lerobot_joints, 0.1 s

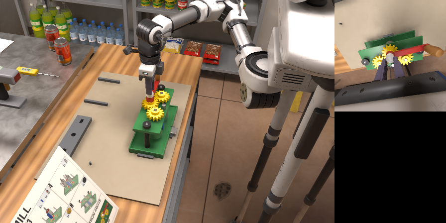R joints 71 108 -75 126 -67 91 58, 605 -24 217, 0 1 -100, -1 -100 -1, 18. Torso joints 679. Base. Camera 372 836 938, 14 -72 -68, -98 -22 3
{"j1.pos": 70.9, "j2.pos": 107.6, "j3.pos": -74.9, "j4.pos": 125.6, "j5.pos": -66.8, "j6.pos": 91.2, "j7.pos": 57.6, "grip.pos": 16, "t1.pos": 678.6, "forward.pos": 0.0, "left.pos": 0.0, "turn_left.pos": 0.0}

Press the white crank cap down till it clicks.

{"j1.pos": 70.9, "j2.pos": 107.6, "j3.pos": -74.9, "j4.pos": 125.6, "j5.pos": -66.9, "j6.pos": 91.2, "j7.pos": 57.6, "grip.pos": 0, "t1.pos": 678.6, "forward.pos": 0.0, "left.pos": 0.0, "turn_left.pos": 0.0}
